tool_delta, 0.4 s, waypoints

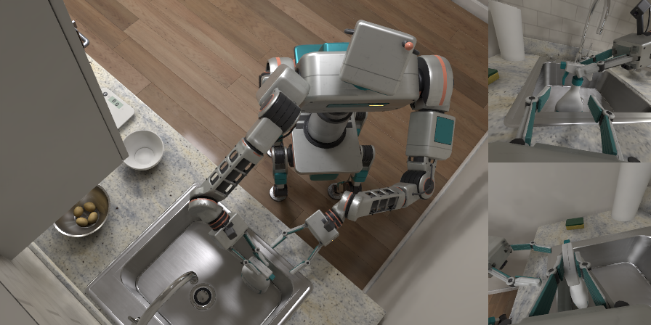R 104 1439 306, 64 50 -59, -67 0 -74, 23. L 188 1476 341, -78 28 -56, -59 0 81, 88. Camera 1549, 4 91 41, 100 -4 0

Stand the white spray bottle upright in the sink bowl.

R484491523501500501490 L499500500
